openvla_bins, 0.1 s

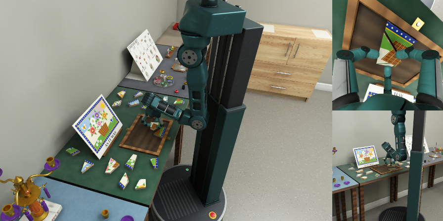R -69 87 1350, -2 79 62, -29 59 -76, 41, tips 0 -30 137, 25 14 137, -24 14 137. Base. Camera 952, 2 -79 -62

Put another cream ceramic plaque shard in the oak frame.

128 128 128 128 128 128 45 128 128 128 128 128 128 128 128 128 128 128 128
